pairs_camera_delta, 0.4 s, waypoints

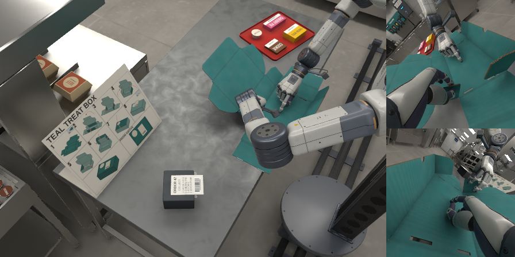R 410 -110 1527, -16 73 67, -65 43 -63, 0, tips 33 78 95, 29 110 121, 5 40 64, -10 37 59, -22 37 54. L 253 -46 1382, -1 59 80, -51 69 -52, 19, tips 19 -50 121, 22 -62 123, 4 -106 125, -12 -102 122, -28 -82 109. Base. Camera 2010, 0 -58 -81

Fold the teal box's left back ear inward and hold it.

R: position x=+4 y=+4 z=+9 rotation rx=+2.1 ry=+1.0 rz=-1.0 thumb thumb_x=+0 thumb_y=+0 thumb_z=+0 index index_x=-1 index_y=-22 index_z=+5 middle middle_x=+0 middle_y=+0 middle_z=+0 ring ring_x=+0 ring_y=+0 ring_z=+0 little little_x=+0 little_y=+0 little_z=+0 | L: position x=+8 y=+5 z=+0 rotation rx=+0.0 ry=+0.1 rz=+0.0 grip=-15 thumb thumb_x=-1 thumb_y=-13 thumb_z=-6 index index_x=-1 index_y=+12 index_z=-4 middle middle_x=+0 middle_y=+0 middle_z=+0 little little_x=+0 little_y=+0 little_z=+0 | base forward=+0 left=+0 turn_left=+0.0
